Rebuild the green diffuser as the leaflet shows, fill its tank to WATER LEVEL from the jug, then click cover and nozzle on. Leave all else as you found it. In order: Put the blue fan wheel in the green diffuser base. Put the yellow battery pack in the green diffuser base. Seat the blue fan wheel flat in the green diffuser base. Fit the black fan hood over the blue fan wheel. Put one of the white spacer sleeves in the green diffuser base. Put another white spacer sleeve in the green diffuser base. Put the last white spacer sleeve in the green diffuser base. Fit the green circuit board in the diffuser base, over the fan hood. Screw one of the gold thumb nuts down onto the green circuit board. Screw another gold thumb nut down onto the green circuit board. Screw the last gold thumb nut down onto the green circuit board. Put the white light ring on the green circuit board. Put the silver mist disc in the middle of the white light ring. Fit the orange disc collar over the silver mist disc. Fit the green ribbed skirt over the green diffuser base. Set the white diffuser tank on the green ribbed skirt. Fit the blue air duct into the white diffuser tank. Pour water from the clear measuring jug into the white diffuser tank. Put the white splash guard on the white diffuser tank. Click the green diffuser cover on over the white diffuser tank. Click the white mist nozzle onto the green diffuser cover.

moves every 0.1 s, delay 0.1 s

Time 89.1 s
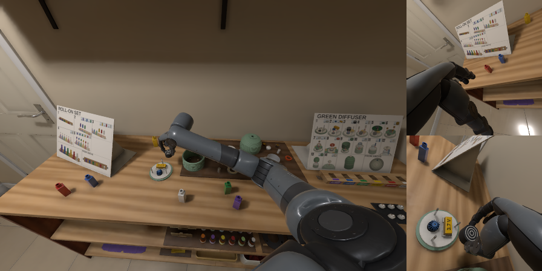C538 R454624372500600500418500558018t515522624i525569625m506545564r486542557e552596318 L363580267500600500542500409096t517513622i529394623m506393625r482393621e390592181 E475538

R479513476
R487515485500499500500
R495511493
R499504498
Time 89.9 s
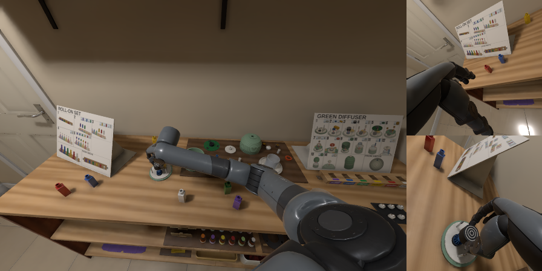C538 R443630360500600500418500557018t516522624i525569625m506545564r486542556e547599316 L363580267500600500542500409096t517513622i529394623m506393625r482393621e389592181 E475538

R500516499
R500518499
R499517499
R499514500
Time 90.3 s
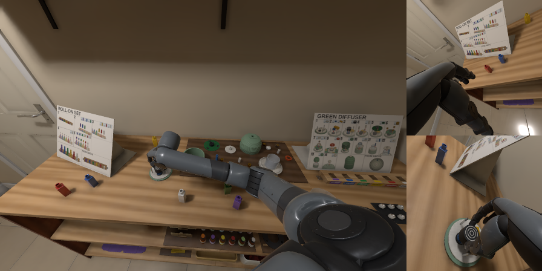C538 R443637360500600500418500557018t516522624i525569625m506545564r486542556e547602313 L363580267500600500542500409096t517513622i529394623m506393625r482393621e389592181 E475538

R500510500t505520495i498479493
R500506501
R500506501
R500505500
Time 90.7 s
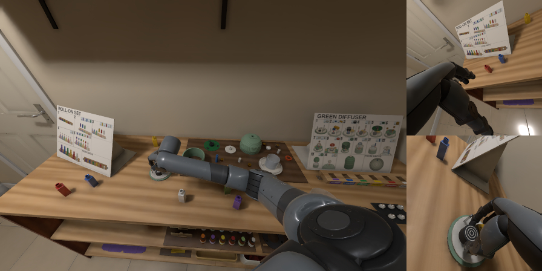C538 R443641360500600500418500557018t516522624i525569625m506545564r486542556e547603313 L363580267500600500542500409096t517513622i529394623m506393625r482393621e390592181 E475538

R500503499
hold
R500502500
hold
Rt503516497i498485496
Rt501505499i499495499
Rt500499500i500501500
Rt500499500i500501500
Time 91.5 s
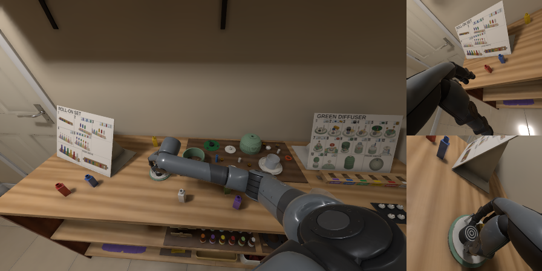C538 R443642360500600500418500557020t516521624i526569625m506545564r486542556e546603313 L363580267500600500542500409096t517513622i529394623m506393625r482393621e389592181 E475538

R501501500t500499500i500502500
Rt500498500i500502500
Rt501495500i501506500m500500502r500499502
Rm500499505r500499505
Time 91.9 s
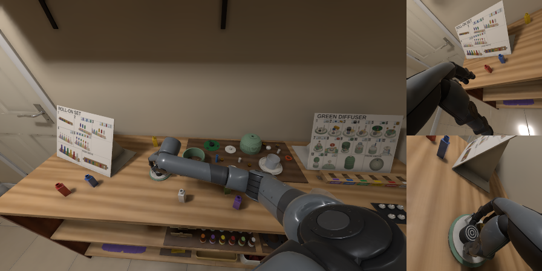C538 R443643360500600500418500557023t516519624i526572625m506545564r486542557e547603312 L363580267500600500542500409096t517513622i529394623m506393625r482393621e390592181 E475538

Rt500498500m500500506r500499505
Ri500501500m500500506r500499506
Rt500501500m500500506r500499505
Rr500499504
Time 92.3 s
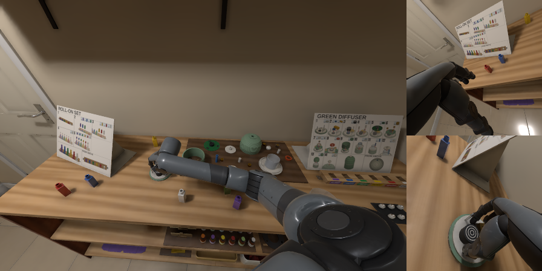C538 R443643360500600500418500557028t517516624i526576625m506544572r487540564e547603312 L363580267500600500542500409096t517513622i529394623m506393625r482393621e390592181 E475538

hold
R500499500m500500501r500500501
R500498500r500500501
R500495500
R500491500
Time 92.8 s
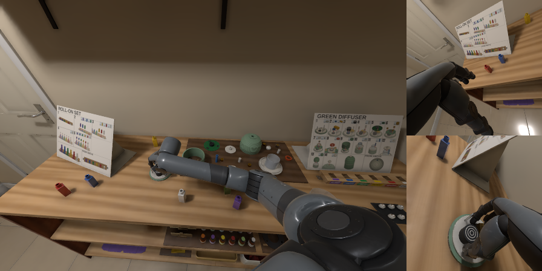C538 R443642360500600500418500557027t517516624i526576625m506544574r487540566e547603313 L363580267500600500542500409096t517513622i529394623m506393625r482393621e390592181 E475538

R500485500
R501482500
R501488500
hold
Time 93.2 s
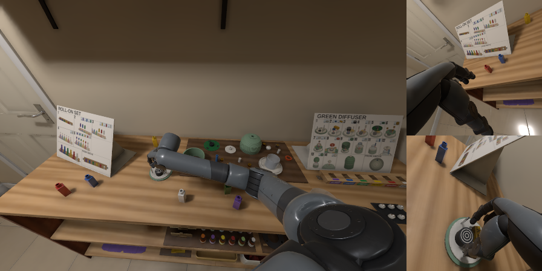C538 R443636360500600500418500557027t517516624i526576625m506544574r487540567e547602314 L363580267500600500542500409096t517513622i529394623m506393625r482393621e390592181 E475538

R500499500
hold
R500500500
hold
Rt500499500i500501500
Rt500493501i501508501
Rt500483501i502519501
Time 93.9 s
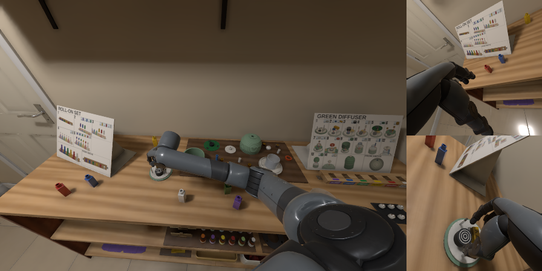C538 R443635360500600500418500557030t517515624i526579625m506544574r487540567e547601314 L363580267500600500542500409096t517513622i529394623m506393625r482393621e389592181 E475538

Rt500476499i502524499
Rt500478497i502520497
hold
hold
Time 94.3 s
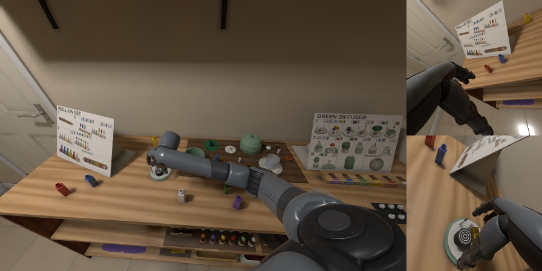C538 R443635360500600500418500557068t517489622i529604624m506544574r487540567e547601314 L363580267500600500542500409096t517513622i529394623m506393625r482393621e389592181 E475538

hold
hold
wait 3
R507490500501500500500t500510502i499491502
R515480501t500515502i498486502
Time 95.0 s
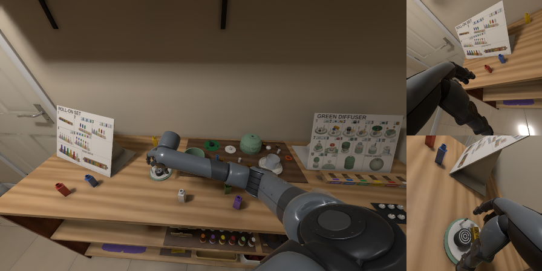C538 R445634360500600501418500557068t517489622i529603624m506544574r487540567e548601314 L363580267500600500542500409096t517513622i529394623m506393625r482393621e390592181 E475538

R528478501502500500500t500517497i498485498
R539482502503500499500t500512493i499489494
R546487503504500499500t500511487i499489488
R548491503504500499500t500511487i499489487
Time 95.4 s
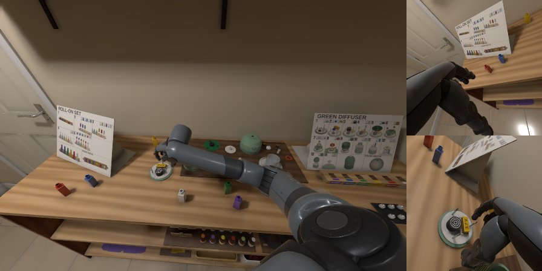C538 R460626362500600506418497557039t517509617i527584619m506544574r487540567e562600313 L363580267500600500542500409096t517513622i529394623m506393625r482393621e389592181 E475538

R549495502504500499500t500511491i499489490e544492489
R550497502503500499500t500511496i499490496
R549499503503500499500i499491499
R549501503504500499500t501504500i500495500
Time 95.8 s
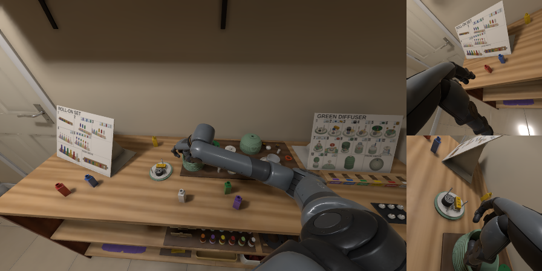C538 R479624363501599511418495557021t517521608i526572609m506544574r487540567e577597308 L363580267500600500542500409096t517513622i529394623m506393625r482393621e390592181 E475538

R549502503504500499500i500496500
R550503503503501499500
R549505503503501499500t500501500
R547509503504500499500t500503500
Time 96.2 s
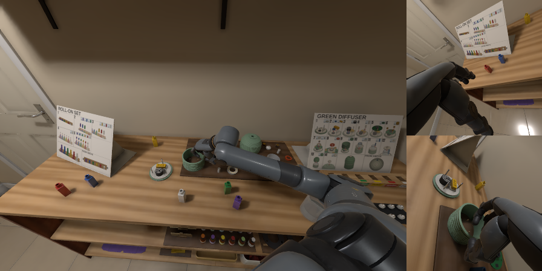C538 R504625364502598518418492557015t518524608i526567609m506544574r487540567e599589295 L363580267500600500542500409096t517513622i529394623m506393625r482393621e389592181 E475538

R543515502504500499500t500502499i500497499r500500499
R538520502503500499500i500500499r500501500
R526522502502500499500t500501500r500501500
R514522501i500501500r500500501
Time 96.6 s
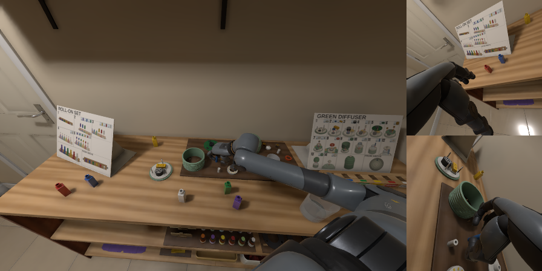C538 R520633366503597522418490557013t518526607i526566608m506544574r487541566e608585284 L363580267500600500542500409096t517513622i529394623m506393625r482393621e389592181 E475538

R505514500
hold
hold
hold
hold
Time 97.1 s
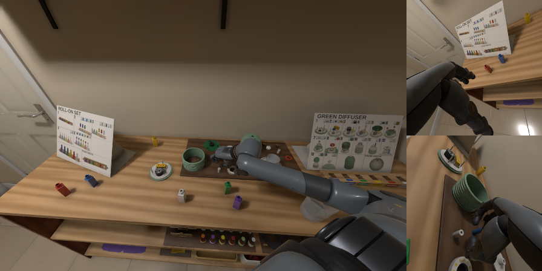C538 R522637365504597523418490557012t518527608i526566609m506544574r487540567e608586283 L363580267500600500542500409096t517513622i529394623m506393625r482393621e390592181 E475538

R498506500
R496514499
R496522498
R497527498
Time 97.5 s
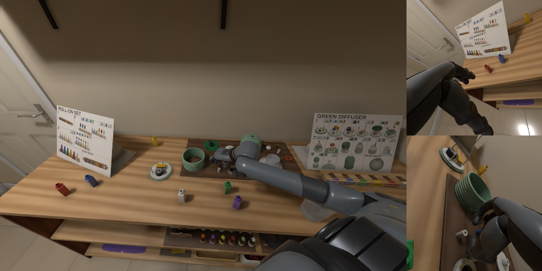C538 R520643365504597522418490557012t518527608i526566609m506544574r487540567e606590282 L363580267500600500542500409096t517513622i529394623m506393625r482393621e390592181 E475538

R499525499
R500519500
R500511499
R501504499
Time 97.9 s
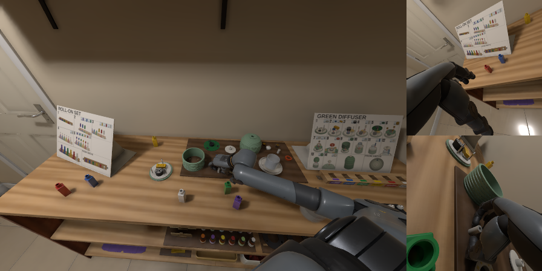C538 R520650365504597523418490557012t517527607i526566609m506544574r487540567e604594282 L363580268500600500542500409096t517513622i529394623m506393625r482393621e389592181 E475538

Rt500499501
hold
R501502500
R501495500
